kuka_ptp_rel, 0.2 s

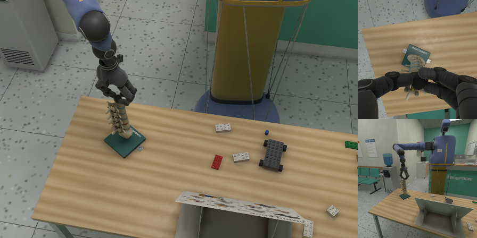R joints 93 82 -108 120 -76 -6 56, 524 -543 279, 0 2 -100, 32 95 2, 13, tips 0 -19 158, 15 11 157, -15 22 160. Torso joints 860. Base. Camera 1376 -249 1415, -56 -5 -83, -6 100 -1

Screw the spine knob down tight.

PTP_REL {A1 0.04, A2 0.02, A3 0.09, A4 0.01, A5 -0.09, A6 0.16, A7 -0.97}
GRIP(0.5)
SET_thumb({thumb_x 0.0, thumb_y -6.6, thumb_z 3.6})
SET_index({index_x 0.0, index_y -3.0, index_z -1.7})
SET_middle({middle_x 0.0, middle_y 13.0, middle_z 9.0})
